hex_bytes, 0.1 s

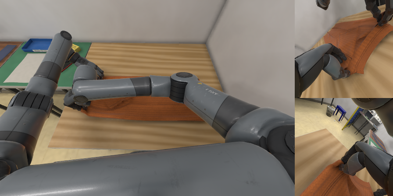R -329 520 245, -1 100 -1, -99 -1 -15, 0, tips 16 31 123, 23 47 124, 6 48 125, -13 47 121. L -318 544 450, 10 99 -3, -95 10 28, 36, tips 16 -20 124, 26 -73 125, 6 -73 124, -15 -73 121. Base. Camera 565, 0 86 50, 100 0 0

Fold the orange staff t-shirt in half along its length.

800800800800800800FFF8008008008008008008008008008008008007FF8098198008008009E5800800800800800800800800800800800800800800800
